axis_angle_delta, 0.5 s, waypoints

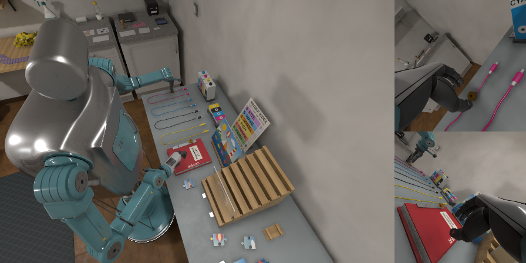R 324 33 100, 33 38 -87, 58 64 50, 32, tips 15 24 124, 24 70 125, 6 70 125. L 277 673 54, 0 0 -100, 1 -100 0, 46, tips 15 -17 124, 24 -77 125, 6 -77 125. Base. Camera 362 -462 1020, 6 59 -80, 100 -8 1

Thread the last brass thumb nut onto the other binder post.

right thumb: 0.0 0.0 0.0; index: 0.0 0.0 0.0
left position: 0.0 -0.3 -3.0; rotation: -0.93 -0.35 0.13 0.5; gripper: 2.2; thumb: 0.0 -1.3 0.0; index: 0.0 1.3 0.0; middle: 0.0 1.3 0.0
base: 0.0 0.0 0.0
